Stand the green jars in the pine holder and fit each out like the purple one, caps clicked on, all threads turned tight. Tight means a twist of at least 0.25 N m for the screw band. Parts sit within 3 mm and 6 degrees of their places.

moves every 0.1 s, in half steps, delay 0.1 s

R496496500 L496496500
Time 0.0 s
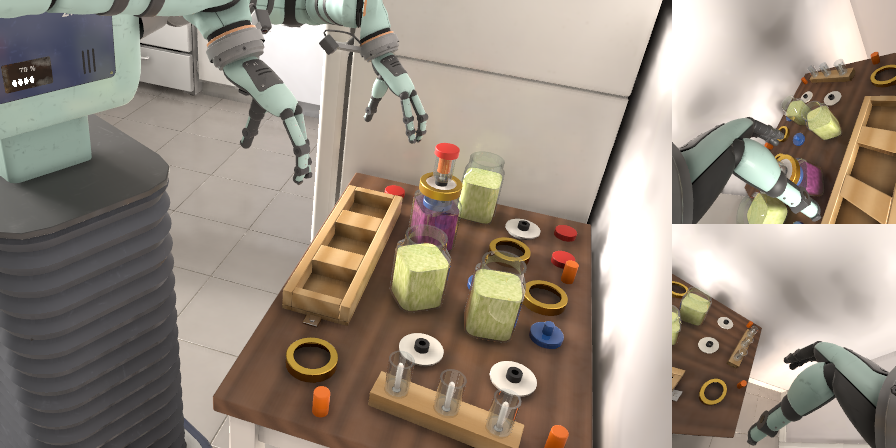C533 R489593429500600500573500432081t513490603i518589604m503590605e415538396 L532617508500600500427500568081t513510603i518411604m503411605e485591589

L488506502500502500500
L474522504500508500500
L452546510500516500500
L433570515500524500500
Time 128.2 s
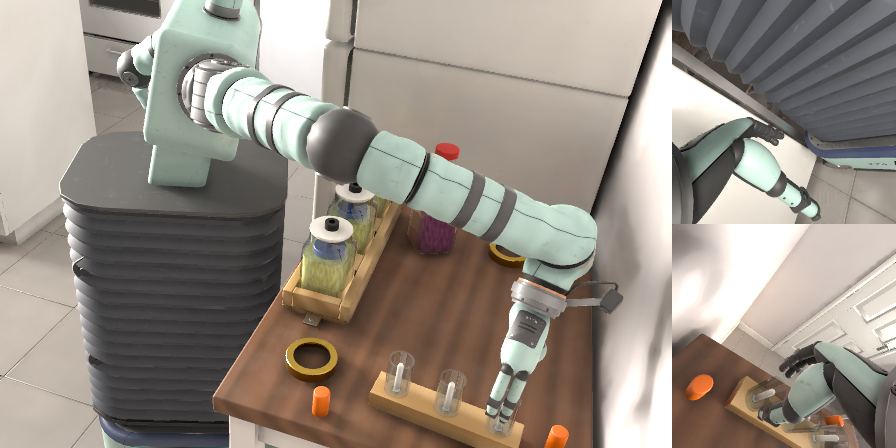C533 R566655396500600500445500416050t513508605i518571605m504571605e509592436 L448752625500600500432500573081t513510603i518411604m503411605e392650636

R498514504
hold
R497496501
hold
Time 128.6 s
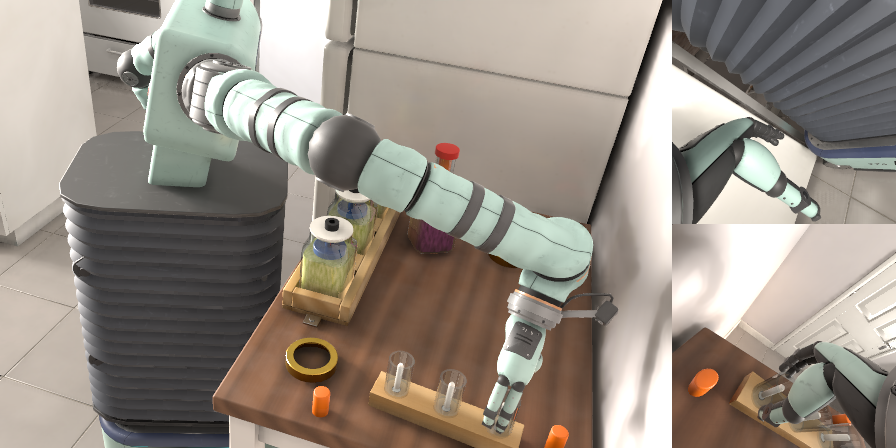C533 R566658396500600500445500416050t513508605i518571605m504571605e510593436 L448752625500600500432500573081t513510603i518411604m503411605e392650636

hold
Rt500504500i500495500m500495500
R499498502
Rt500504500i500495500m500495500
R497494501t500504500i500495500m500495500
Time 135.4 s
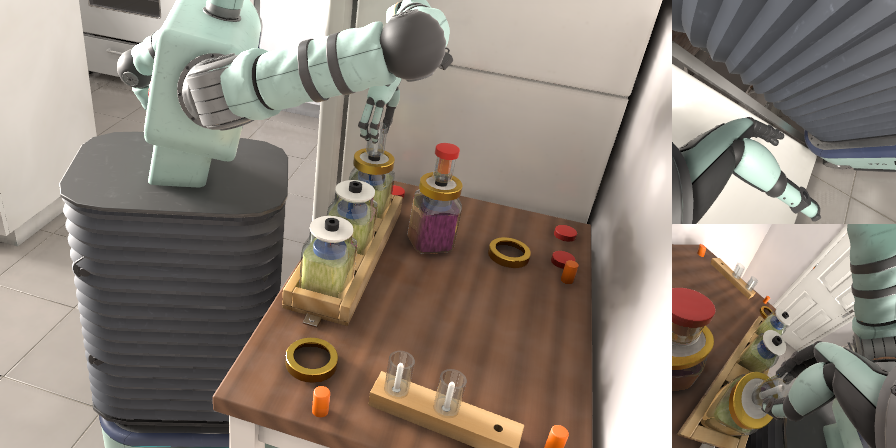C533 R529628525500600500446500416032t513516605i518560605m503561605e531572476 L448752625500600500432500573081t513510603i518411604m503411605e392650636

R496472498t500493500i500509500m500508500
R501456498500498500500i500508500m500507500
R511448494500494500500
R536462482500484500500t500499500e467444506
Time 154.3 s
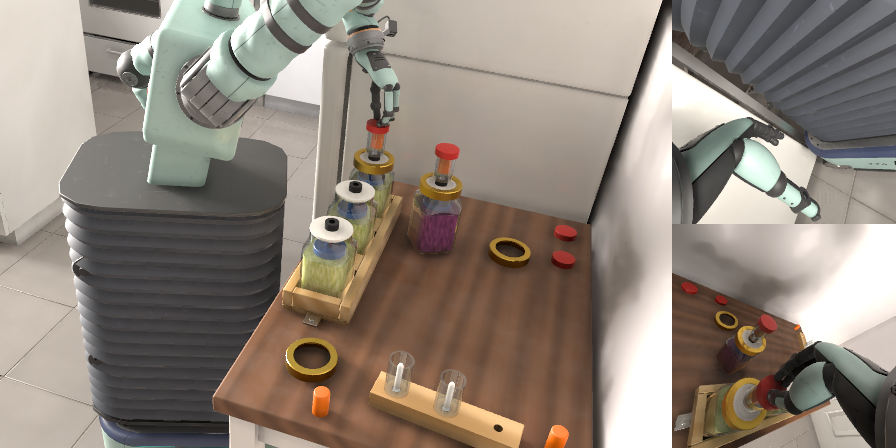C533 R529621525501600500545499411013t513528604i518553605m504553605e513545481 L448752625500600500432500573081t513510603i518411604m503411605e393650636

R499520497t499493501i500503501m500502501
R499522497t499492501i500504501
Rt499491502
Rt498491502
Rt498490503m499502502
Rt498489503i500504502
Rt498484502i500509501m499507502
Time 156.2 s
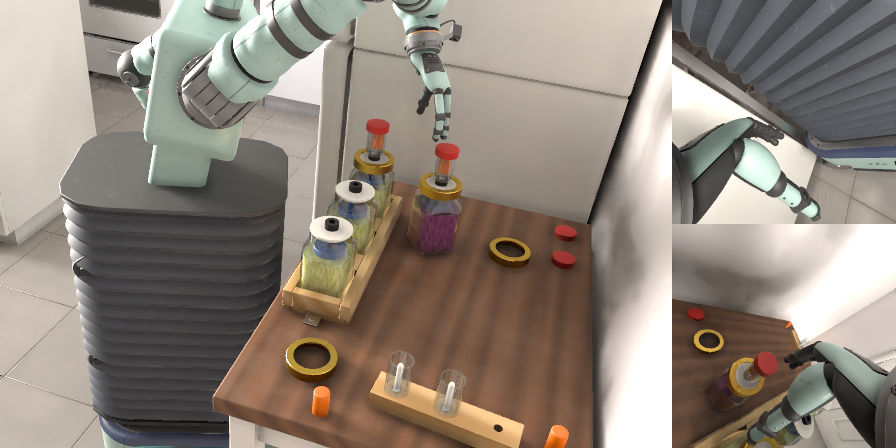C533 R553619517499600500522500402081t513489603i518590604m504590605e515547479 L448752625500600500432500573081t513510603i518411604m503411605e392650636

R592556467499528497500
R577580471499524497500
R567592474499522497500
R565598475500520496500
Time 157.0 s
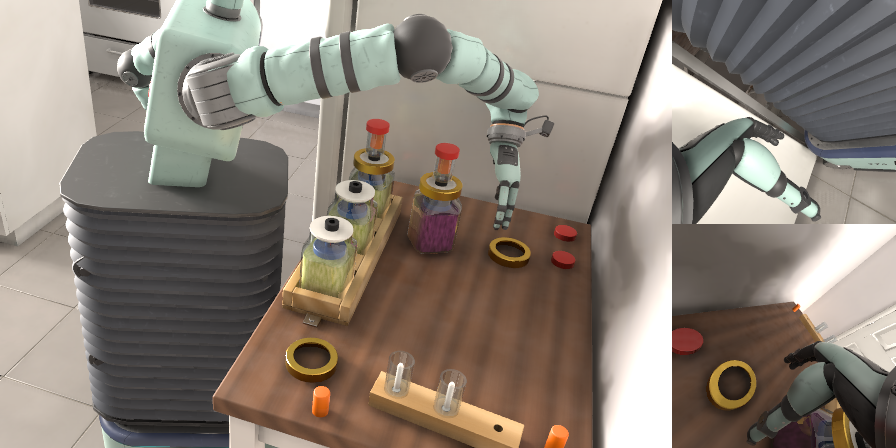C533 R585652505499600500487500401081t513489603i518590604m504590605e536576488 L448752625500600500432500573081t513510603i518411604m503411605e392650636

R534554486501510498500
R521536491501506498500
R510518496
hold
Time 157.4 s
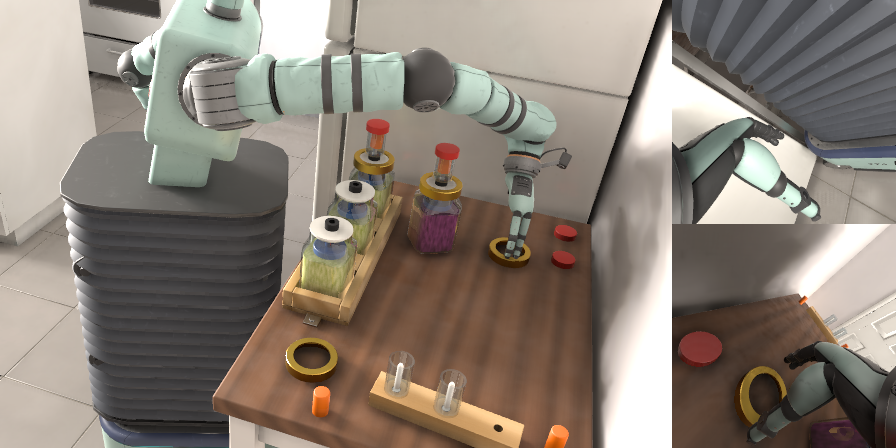C533 R594665502499600500477499403081t513489603i518590604m504590605e540590494 L448752625500600500432500573081t513510603i518411604m503411605e392650636

R498498499501500498500
hold
R498500499
R497510501
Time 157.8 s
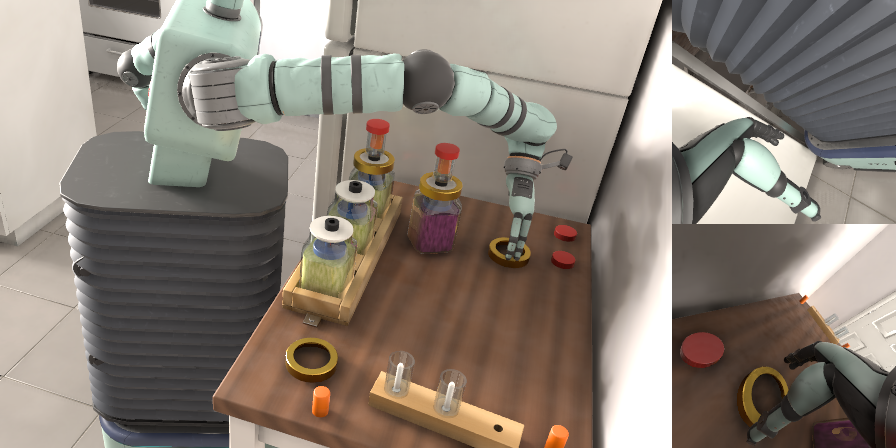C533 R594666502500600500477500403081t513489603i518590604m504590605e540591494 L448752625500600500432500573081t513510603i518411604m503411605e392650636

R495520502
R496524500
R498522499
R498512499
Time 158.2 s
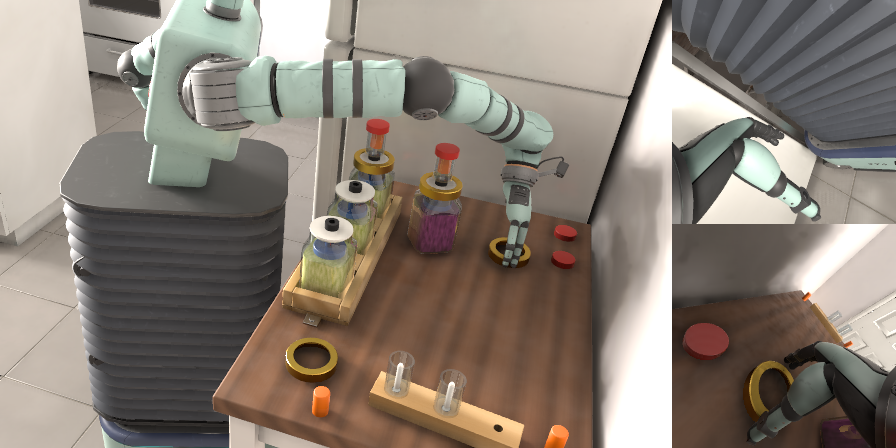C533 R594671503500600500477500403081t513489603i518590604m504590605e540594494 L448752625500600500432500573081t513510603i518411604m503411605e392650636

hold
hold
hold
R499498497t500505501i500495501m500495500
hold
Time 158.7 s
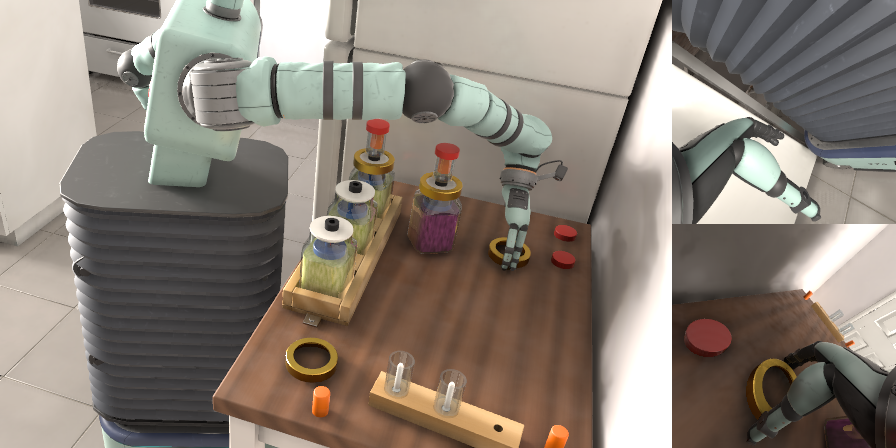C533 R594672503500600500477500403081t513489603i518589604m504590605e540595494 L448752625500600500432500573081t513510603i518411604m503411605e392650636

R498498499t500505501i500495501m500495500
Rt499507500i500494500m500495500
Rm500495500
Rt500505500i500495500m500495500
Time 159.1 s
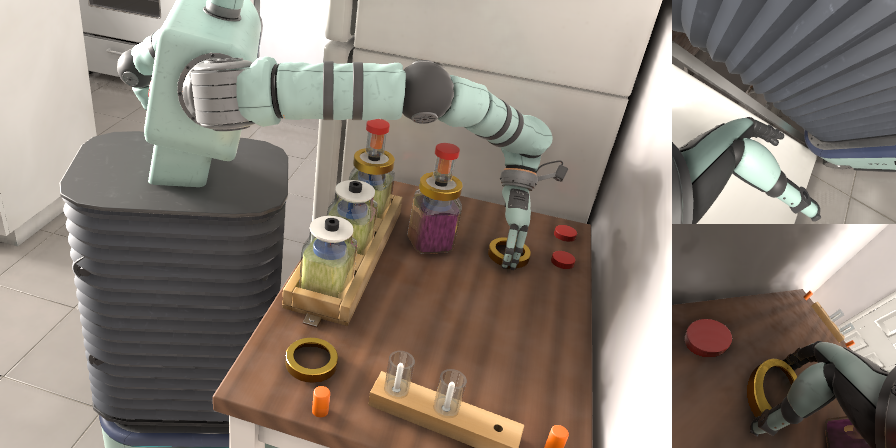C533 R594672503500600500477500403073t513497604i518582605m504583605e540595494 L448752625500600500432500573081t513510603i518411604m503411605e392650636

Rt500499500i500501500m500495500
Rt500506501i500496501m500499500
Rt500515501i500491501m500497500
R498492499t500524501i500486501m500495500
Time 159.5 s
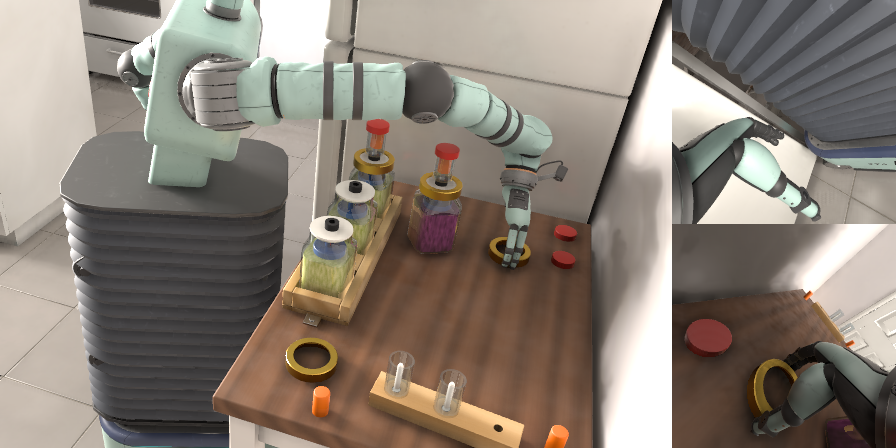C533 R594672503500600500477500403072t513496604i518581605m504581605e540595494 L448752625500600500432500573081t513510603i518411604m503411605e392650636

R496476498t501523500i500486501m500493500
R493454497i499485501
R480424496500504500500
R467398497500508500500
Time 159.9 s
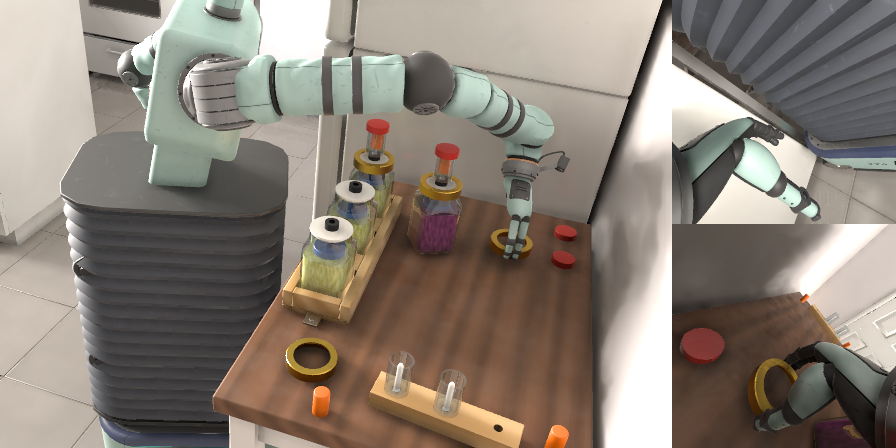C533 R593665503500600500477500403069t512499604i518581605m504581605e540591493 L448752625500600500432500573081t513510603i518411604m503411605e392650636

R457386495500508500500
R453382493500508500500
R453380493499510502500
R450384494499512502500
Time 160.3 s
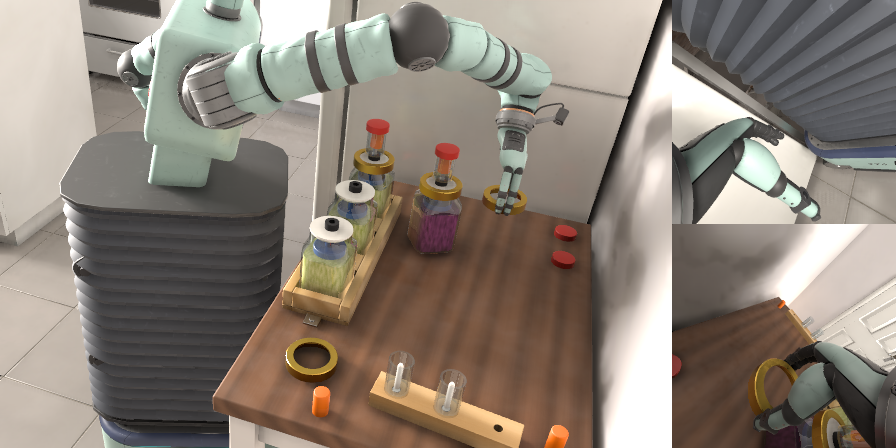C533 R584640502501600500471500404069t512499604i518581605m503581605e534572487 L448752625500600500432500573081t513510603i518411604m503411605e392650636

R440396492501512503500
R428414492501514503500
R405448489499520502500
R382478486499524502500
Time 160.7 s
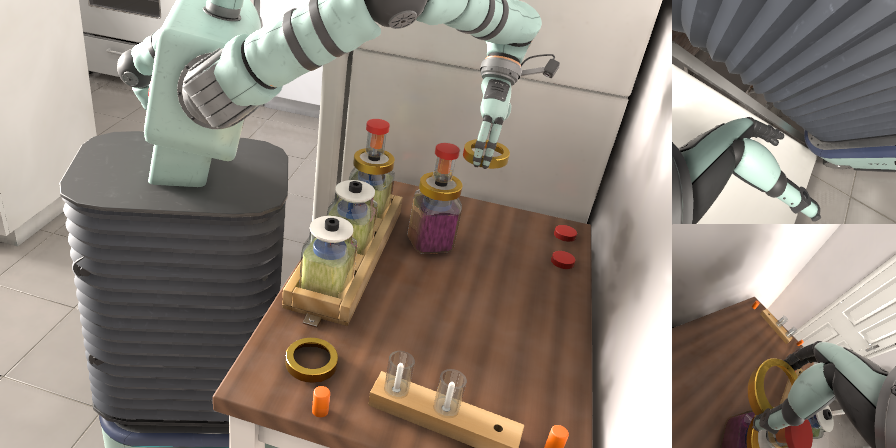C533 R570620500501600500462500408069t512499604i518581605m503581605e523556482 L448752625500600500432500573081t513510603i518411604m503411605e392650636

R374496486499526502500e461490427
R374508485499526502500
R381526485501526503500
R386542487501524503500
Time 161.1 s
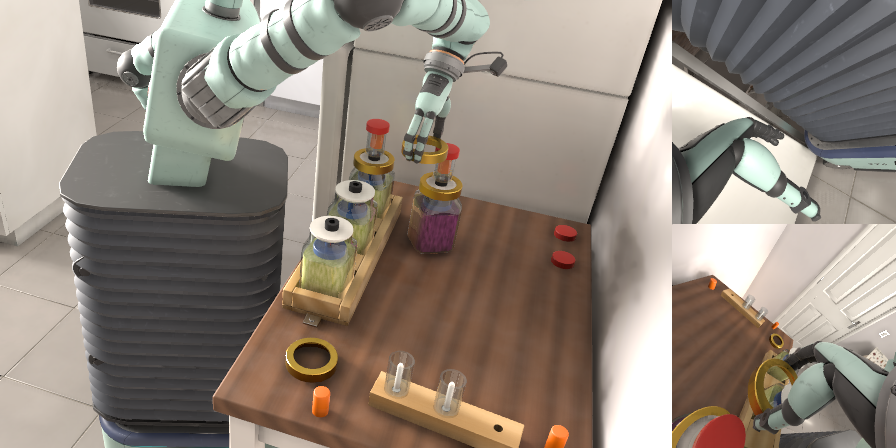C533 R543621497502600500445501416069t512499604i518581605m503581605e514553466 L448752625500600500432500573081t513510603i518411604m503411605e392650636

R396546489500522504500
R412544492500518504500
R438536494499512502500
R462526497499508502500
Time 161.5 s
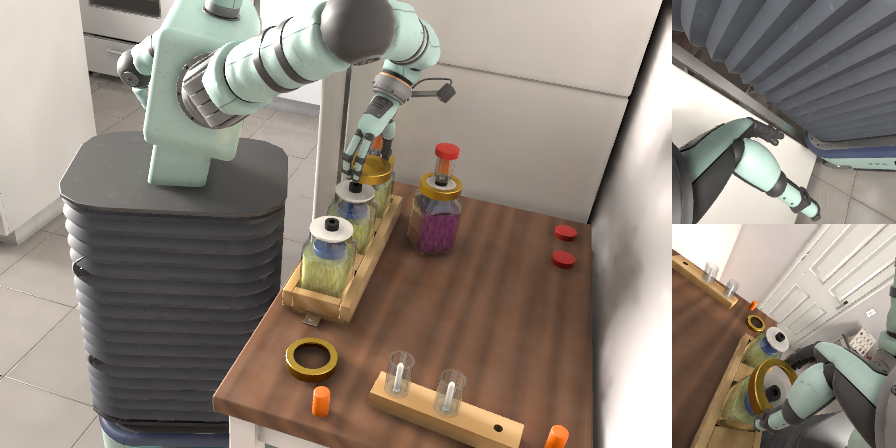C533 R523631495501600499434500425069t512499604i518581605m503581605e511560454 L448752625500600500432500573081t513510603i518411604m503411605e393650636

R481514499
R494504500502502501500
hold
hold
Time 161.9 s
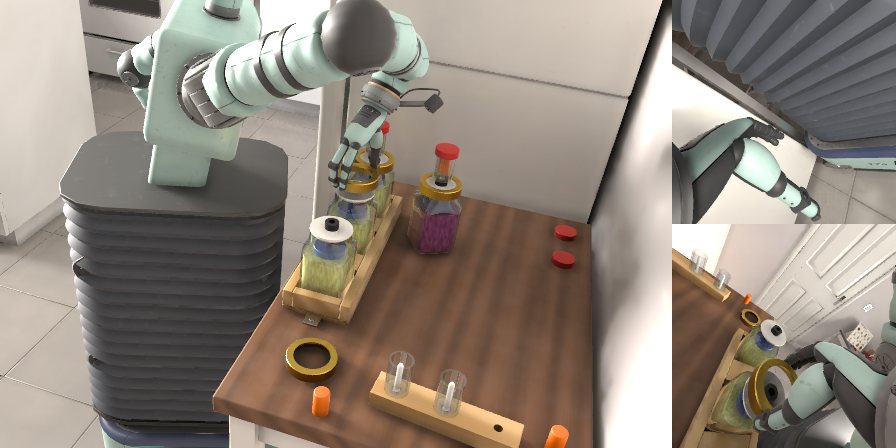C533 R519634495500600500432500427069t512499604i518581605m503581605e511562452 L448752625500600500432500573081t513510603i518411604m503411605e393650636

R497498501
R499502502
R499510502
R497518501
R497522501
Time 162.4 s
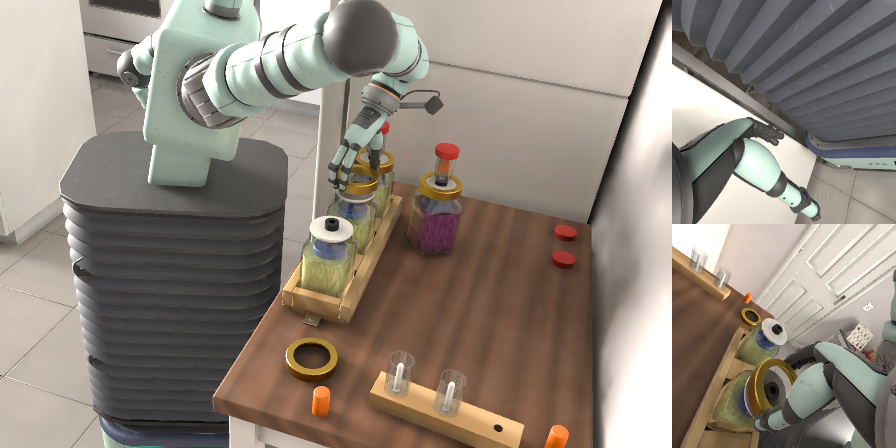C533 R520635495500600500432500427069t512499604i518581605m503581605e512563452 L448752625500600500432500573081t513510603i518411604m503411605e393650636

R498520499
R498512499
hold
hold
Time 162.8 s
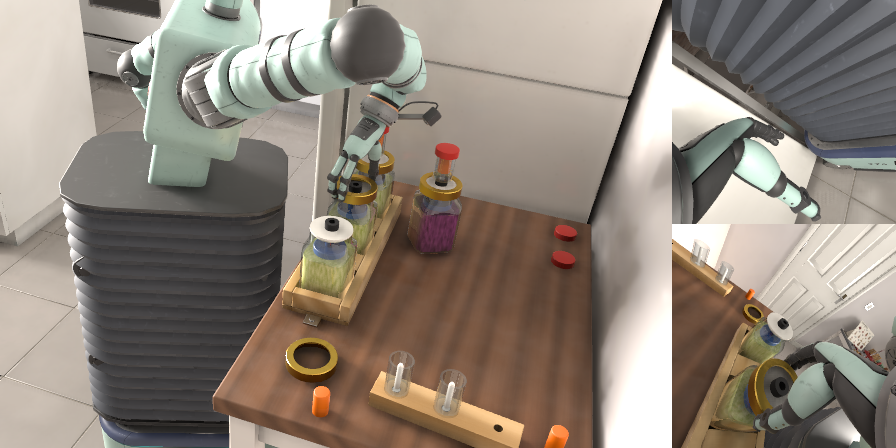C533 R519640495500600500432500427069t512499604i518581605m503581605e514565453 L448752625500600500432500573081t513510603i518411604m503411605e393650636

R498498499500526500500t501520500i500486501
R498498499500556500500t501518500i500487501e490514478
R499498497500578500500t500517500i499488501m500494500
R499498497500590500500t501516500
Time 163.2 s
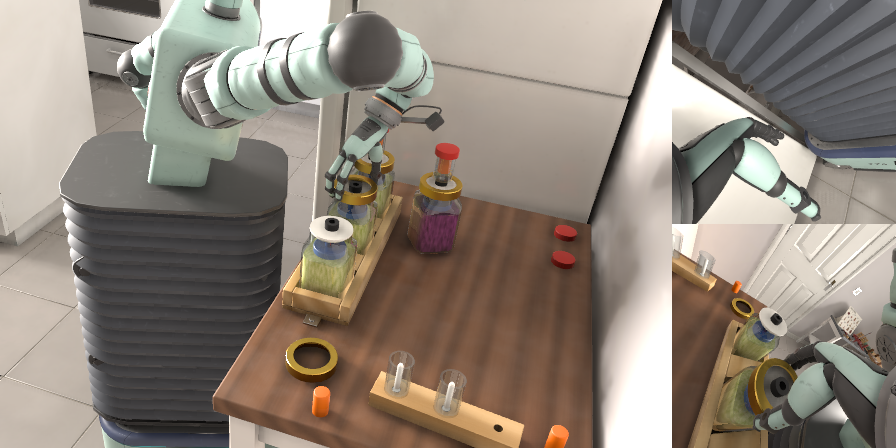C533 R519640495500600500422500437069t513499604i518581605m504581605e513567450 L448752625500600500432500573081t513510603i518411604m503411605e392650636

R499498497500596500500t501515501
R498498499500598500500i499489501m500494500
R498498499501596498500t502514501e439520449
R498498499501596498500
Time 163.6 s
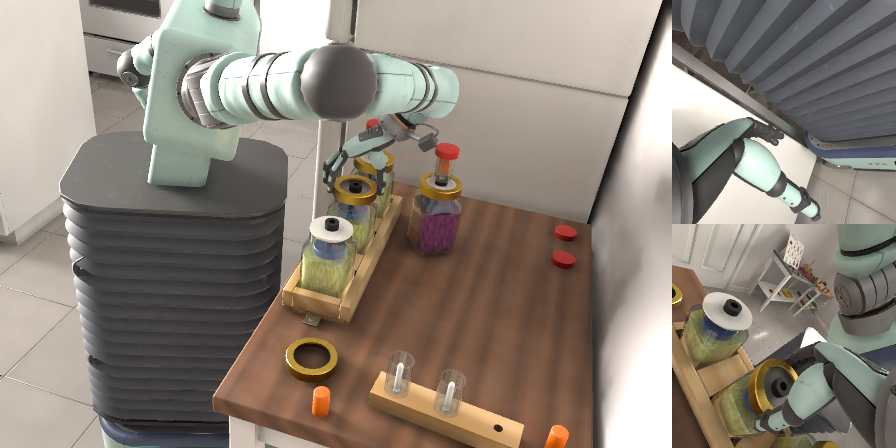C533 R519640495499600500401499511069t512499604i518581605m503581605e505574439 L448752625500600500432500573081t513510603i518411604m503411605e393650636

R498498499500596500500
R498498499500598500500
R496498498500598500500
R496498498501594498500
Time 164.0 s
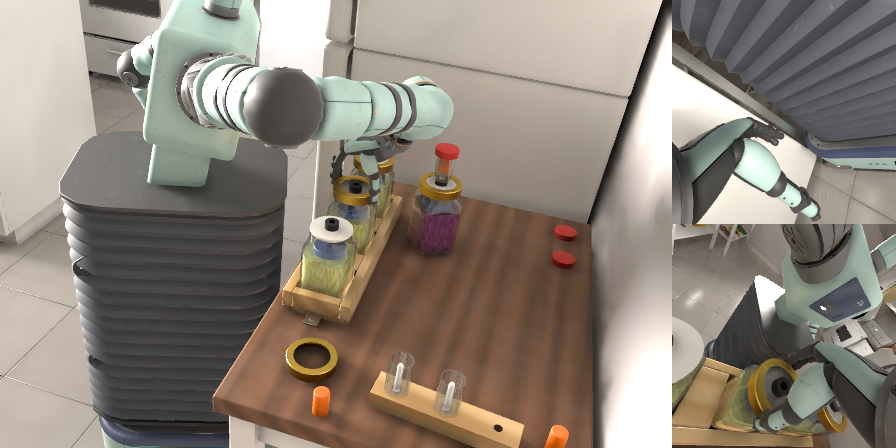C533 R519640495499600500435500576069t513499605i518581605m503581605e489578429 L448752625500600500432500573081t513510603i518411604m503411605e393650636

R498498499501582498500
R498498499501566498500
R498498499500536500500
R498498499500512500500
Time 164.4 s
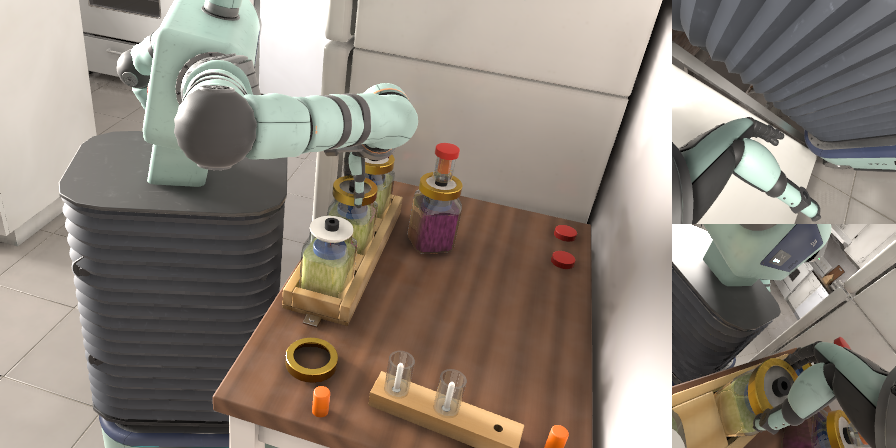C533 R519640495500600500492500600069t513499605i518581605m503582605e471583424 L448752625500600500432500573081t513510603i518411604m503411605e393650636

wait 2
Rt500510501i500492501m500496501
R499500497t500503500i500497500m500499500
Rt500499500i500501500m500501500
R498498499i500501500m500501500
Rt500498500i500501500m500501500
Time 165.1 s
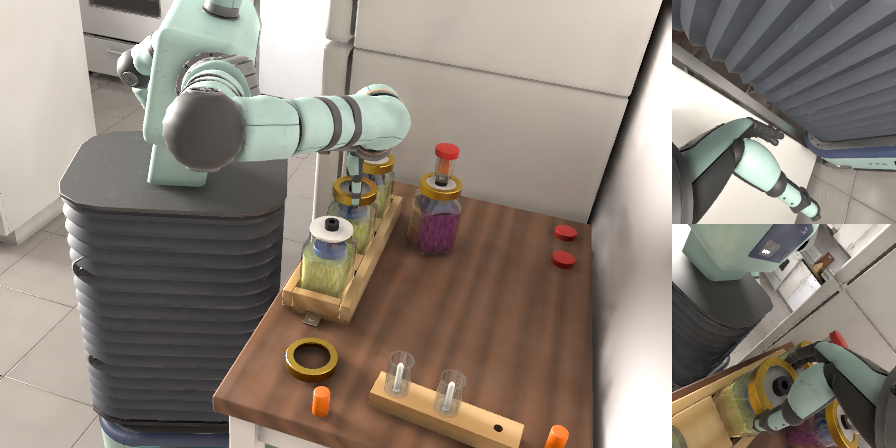C533 R519640495499600501498499600072t513498604i518583605m503583605e469583424 L448752625500600500432500573081t513510603i518411604m503411605e393650636

R500496500498494499500t500497500i500501500m500502500
R500490500498470499500t500494499i500504500m500505500
R500482500500444500500t500493499i500506499m500506500
R502480501500422500500t500494499i500504499m500504500
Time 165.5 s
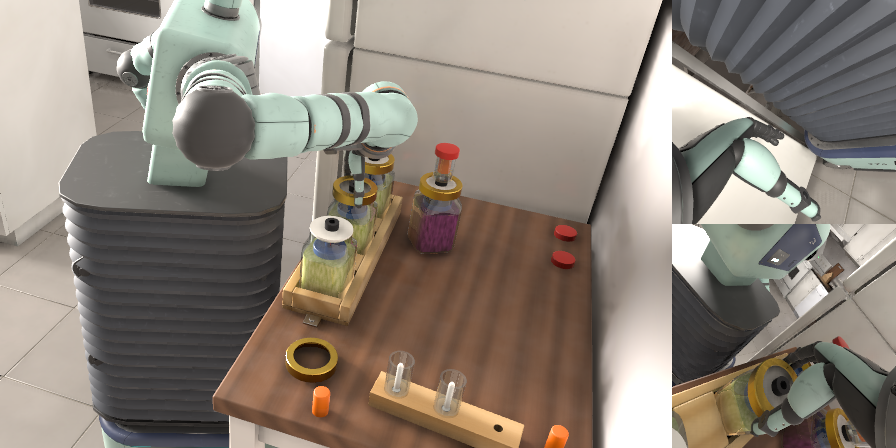C533 R519639494500600500482500598080t513494604i518587605m503587605e472582424 L448752625500600500432500573081t513510603i518411604m503411605e393650636

R502482501500408500500i500501500e585472529
R499488502500402500500
R499492502500400500500
R499496502500400500500
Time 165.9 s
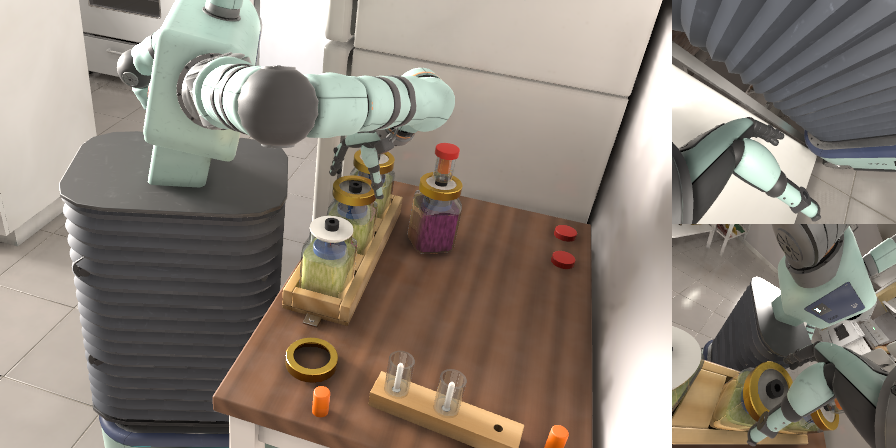C533 R519636494500600500422500563081t513489603i518589604m503590605e489577430 L448752625500600500432500573081t513510603i518411604m503411605e393650636

R497498501500402500500
R497498501500402500500e561472551
R497496501500400500500
R499496502501400498500
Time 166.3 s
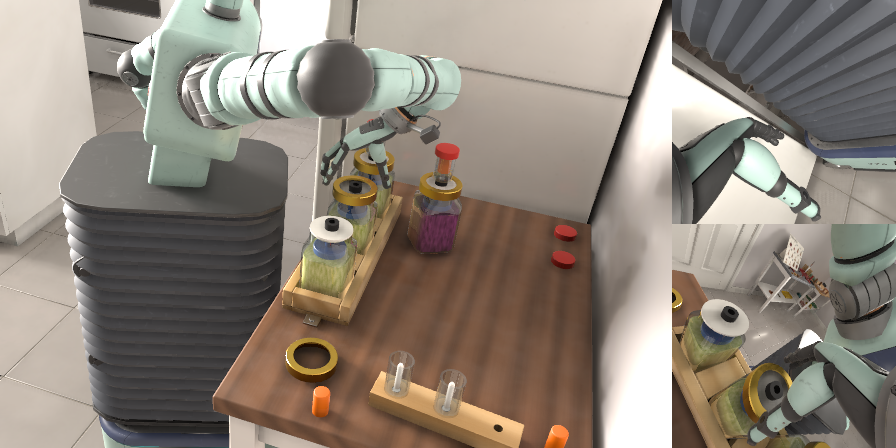C533 R519637495499600500400499501081t513489603i518590604m503590605e505572440 L448752625500600500432500573081t513510603i518411604m503411605e392650636

R499498502501402498500e531466550
R497502501500402500500
R497504501500404500500
R498514499500416500500
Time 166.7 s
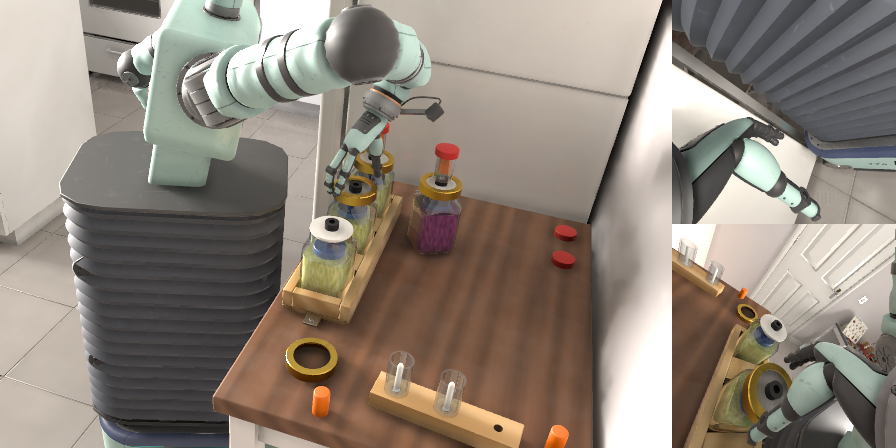C533 R519637495500600500434500425081t513489603i518590604m503590605e513565451 L448752625500600500432500573081t513510603i518411604m503411605e392650636

R498520499500434500500
R498512499500462500500
hold
hold
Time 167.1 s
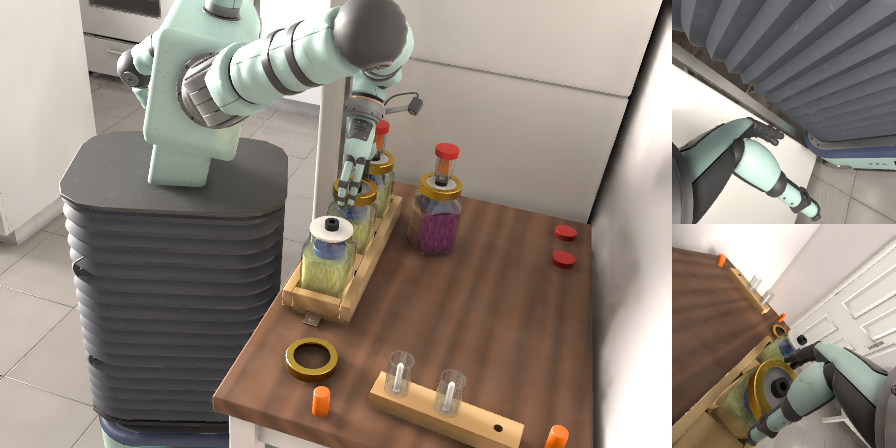C533 R519640495500600499470499405081t513489603i518590604m503590605e515562456 L448752625500600500432500573081t513510603i518411604m503411605e393650636

R498498499t500503501i500494501m500497500
R498500499t500505501i500492501m500495500
R498498499i500492501m500495500
Rt500505501i500494500m500495500
Rt500506500i500495500m500495500
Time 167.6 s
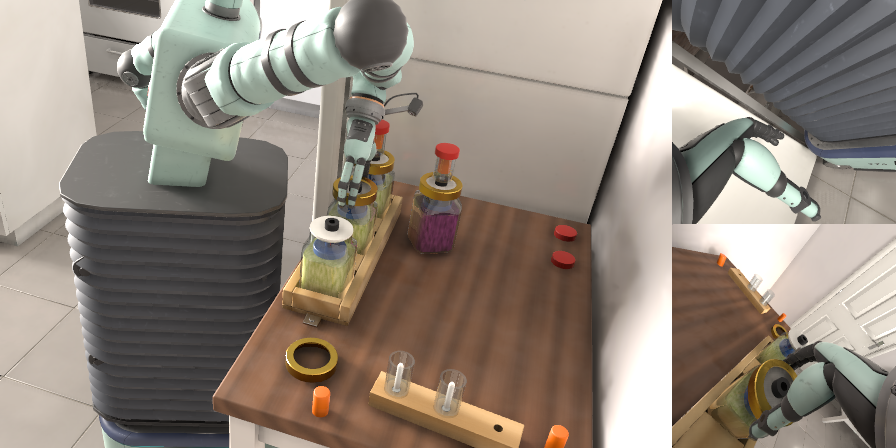C533 R519640495500600499469499405077t513494604i518582605m503586605e515562456 L448752625500600500432500573081t513510603i518411604m503411605e393650636

Ri500499500m500495500
Rt500501500m500495500
R498496499500504500500t500499500m500495500
R498496499500528500500t500505501i500496501m500499500
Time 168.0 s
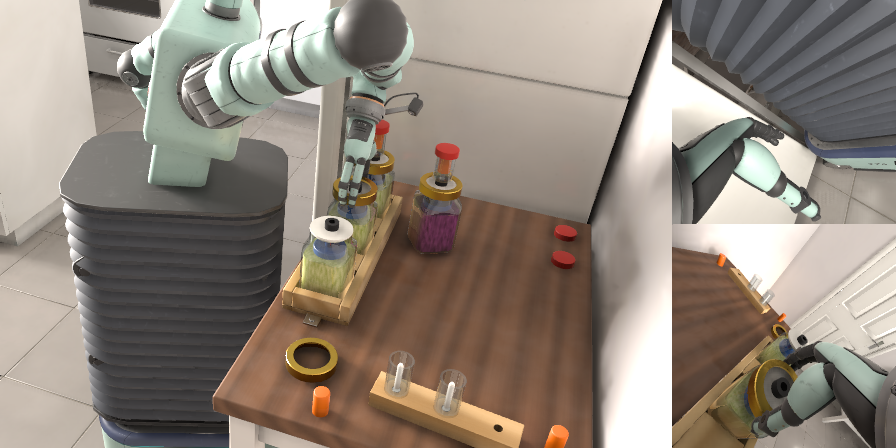C533 R519640495500600499469499405072t513496604i518581605m503581605e515562456 L448752625500600500432500573081t513510603i518411604m503411605e393650636

R497498501500554500500t500512501i500493501m500498500
R497498501501578498500t501517501i500490501m500497500
R496498498501592498500m500496500e486530462
R496498498500598500500i499489501m500495500
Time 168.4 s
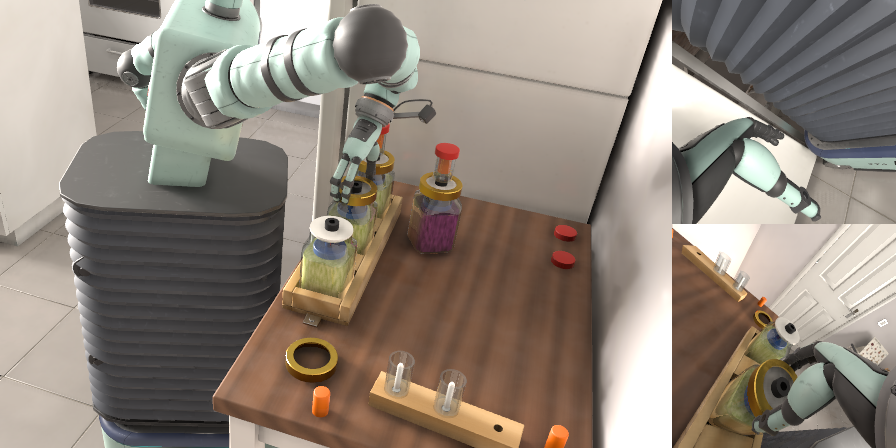C533 R519640495500600500436500423070t513498604i518580605m503581605e515566453 L448752625500600500432500573081t513510603i518411604m503411605e393650636

R496498500500598500500
R496498498500598500500
R497498501500600500500e450522449
R497498501500600500500
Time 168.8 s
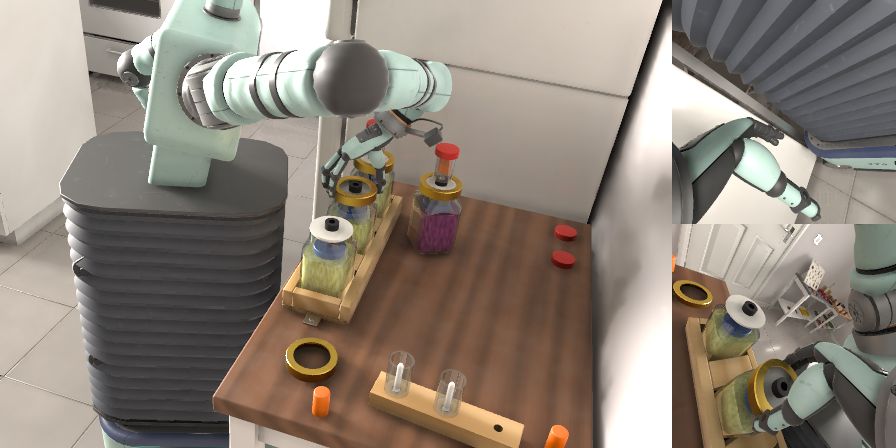C533 R519641495500600500401500488069t513498604i518580605m503581605e508574442 L448752625500600500432500573081t513510603i518411604m503411605e392650636

R497498501501598498500
R497498501500598500500
R499498502500598500500
R499498502500598500500
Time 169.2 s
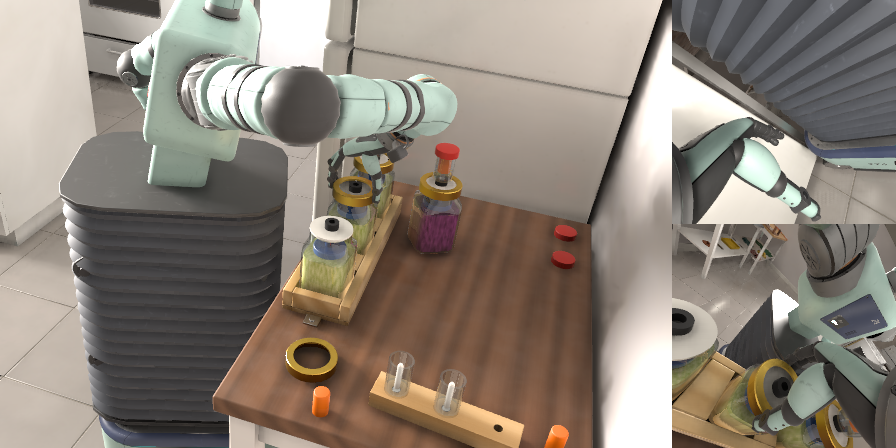C533 R519641495500600500421500561069t513498604i518580605m503581605e494578431 L448752625500600500432500573081t513510603i518411604m503411605e392650636

R499498502500596500500
R499498502500584500500
R499498502500568500500
R499498502500538500500
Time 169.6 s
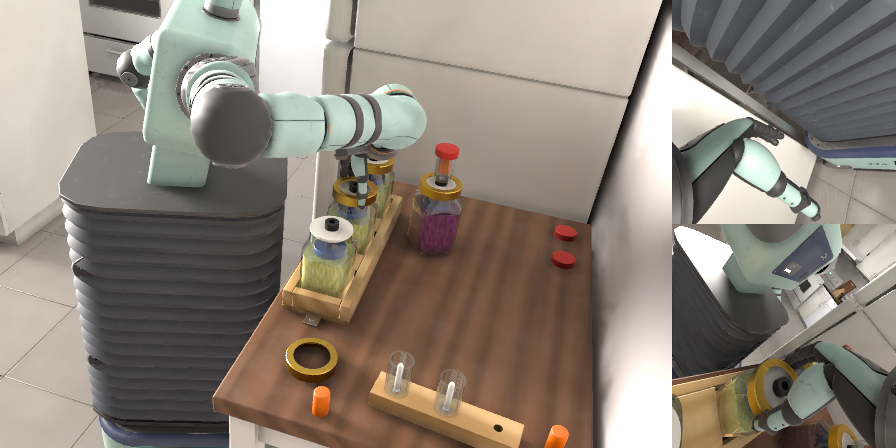C533 R519641495499600500480499598069t513498604i518580605m504581605e475582425 L448752625500600500432500573081t513510603i518411604m503411605e392650636

hold
hold
Rt500510501i499492500m500496500
R500500500498500499500t500503500i500497500m500499500
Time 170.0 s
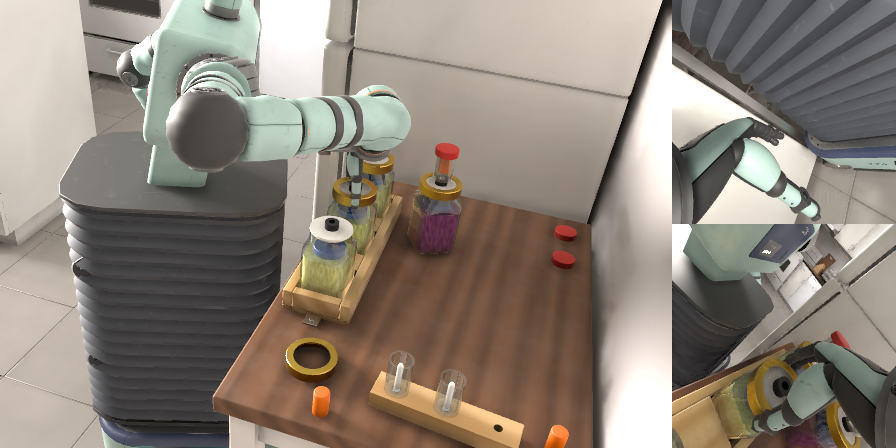C533 R519641495499600501496499600069t513498604i518580605m503580605e470583424 L448752625500600500432500573081t513510603i518411604m503411605e393650636

Rt500499500i500501500m500501500
R500498500t500499500i500501500m500501500
Rt500498500i500502500m500502500
R501494498500496500500t500498500i500502500m500503500
